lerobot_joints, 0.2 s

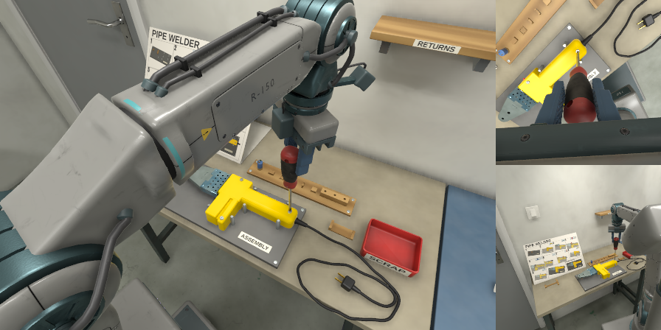R joints 39 7 39 81 -5 93 -153, 483 -33 220, 0 0 -100, -45 -89 0, 32. Torso joints 253. Camera 192 -193 567, 49 46 -74, 67 -74 -3
{"j1.pos": 38.7, "j2.pos": 7.4, "j3.pos": 39.2, "j4.pos": 80.7, "j5.pos": -4.7, "j6.pos": 93.4, "j7.pos": -153.5, "grip.pos": 29, "t1.pos": 252.6}

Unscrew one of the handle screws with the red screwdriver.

{"j1.pos": 38.8, "j2.pos": 7.7, "j3.pos": 39.4, "j4.pos": 80.9, "j5.pos": -4.8, "j6.pos": 93.5, "j7.pos": -156.7, "grip.pos": 21, "t1.pos": 252.4}
